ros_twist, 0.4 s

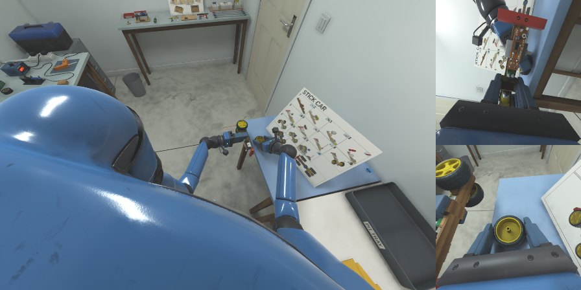R 616 58 822, 45 62 -64, 81 -59 0, 64. L 561 143 863, 68 -73 0, 0 0 -100, 32. Base. Camera 88 35 1556, 43 26 -86, 52 -86 0

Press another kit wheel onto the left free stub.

right_twist: {linear: {x: 0.001, y: 0.000, z: -0.001}, angular: {x: 0.00, y: 0.00, z: 0.00}}
right_gripper: {position: 0.081}
left_twist: {linear: {x: 0.000, y: 0.000, z: 0.000}, angular: {x: 0.00, y: 0.00, z: 0.00}}
left_gripper: {position: 0.000}
cmd_vel: {linear: {x: 0.000, y: 0.000}, angular: {z: 0.000}}
